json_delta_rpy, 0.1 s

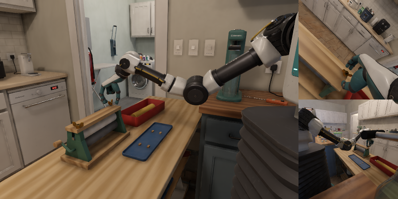R 628 -421 972, 0 0 -100, 97 -24 0, 44, tips 15 17 124, 24 76 125, 6 76 125, -10 40 66, -21 38 59. Base. Camera 425 432 1243, 2 -96 -29, -100 -2 0

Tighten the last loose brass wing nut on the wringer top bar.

{}
